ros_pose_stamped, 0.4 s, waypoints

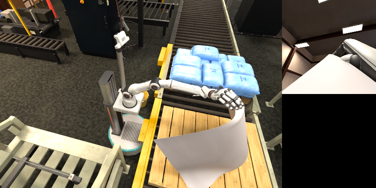R 930 -245 1550, 75 -66 -1, -20 -24 95, 0, tips 22 52 178, 28 70 178, 5 73 178, -17 67 171, -39 73 155. Camera 460 -962 2328, -17 63 -76, 97 26 -1
pose: {position: {x: 0.9305, y: -0.2448, z: 1.5497}, orientation: {x: 0.687, y: 0.184, z: 0.387, w: 0.587}}
gripper: {position: 0.0000}
thumb: {thumb_x: 0.0220, thumb_y: 0.0519, thumb_z: 0.1776}
index: {index_x: 0.0284, index_y: 0.0698, index_z: 0.1778}
middle: {middle_x: 0.0055, middle_y: 0.0726, middle_z: 0.1781}
ring: {ring_x: -0.0166, ring_y: 0.0670, ring_z: 0.1714}
little: {little_x: -0.0393, little_y: 0.0727, little_z: 0.1551}

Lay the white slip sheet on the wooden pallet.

pose: {position: {x: 0.9261, y: -0.2373, z: 1.4493}, orientation: {x: 0.782, y: 0.135, z: 0.317, w: 0.519}}
gripper: {position: 0.0001}
thumb: {thumb_x: 0.0248, thumb_y: 0.0875, thumb_z: 0.1629}
index: {index_x: 0.0277, index_y: 0.0526, index_z: 0.1704}
middle: {middle_x: 0.0064, middle_y: 0.0621, middle_z: 0.1733}
ring: {ring_x: -0.0166, ring_y: 0.0667, ring_z: 0.1712}
little: {little_x: -0.0392, little_y: 0.0733, little_z: 0.1551}
